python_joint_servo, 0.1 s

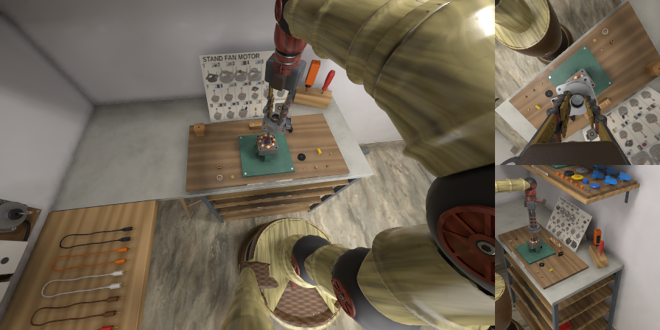R joints -15 -9 14 95 0 80 -139, 459 112 264, 0 0 -100, 45 89 0, 30. Torso joints 24. Camera 38 195 677, 47 2 -88, 3 -100 0
arm.servo_j([-0.254, -0.158, 0.251, 1.656, -0.001, 1.395, -2.425])
arm.gripper.move(0.030)
torso.move(0.024)

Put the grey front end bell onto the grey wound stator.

arm.servo_j([-0.279, -0.149, 0.274, 1.673, 0.006, 1.350, -2.643])
arm.gripper.move(0.021)
